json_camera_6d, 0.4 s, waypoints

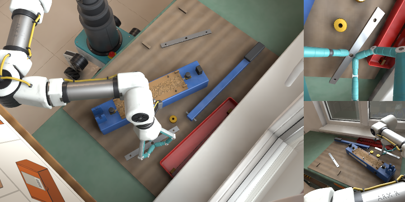R 10 160 1130, 15 50 85, 52 69 -50, 11, tips 0 -21 167, 5 6 168, -6 6 168. Base. Camera 1136, -5 -36 -93
{"arm": {"position": [0.010, 0.160, 1.130], "rotation": [0.843, -0.516, 0.154, 0.516, 0.694, -0.502], "gripper": 0.011, "thumb": [0.000, -0.021, 0.167], "index": [0.005, 0.006, 0.168], "middle": [-0.006, 0.006, 0.168]}, "base": [0.000, 0.000, 0.000]}

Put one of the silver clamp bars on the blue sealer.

{"arm": {"position": [0.012, 0.051, 1.115], "rotation": [0.870, -0.473, 0.137, 0.474, 0.729, -0.494], "gripper": 0.000, "thumb": [0.000, -0.014, 0.165], "index": [0.000, 0.001, 0.164], "middle": [-0.001, 0.000, 0.165]}, "base": [0.000, 0.000, 0.000]}
